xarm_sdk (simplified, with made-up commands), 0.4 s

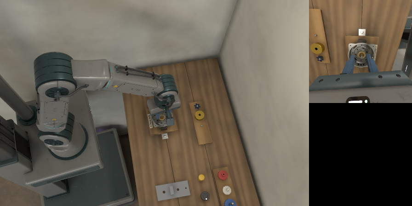R 444 -42 928, 0 0 -100, -100 -1 0, 33. Camera 279 -464 2053, 12 39 -91, 96 -28 1
arm.set_servo_cartesian([444.1, -41.7, 928.2, 179.8, -0.3, -89.4])
arm.set_gripper_position(256)

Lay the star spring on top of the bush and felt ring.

arm.set_servo_cartesian([526.6, -35.5, 939.4, 179.8, -0.2, -89.3])
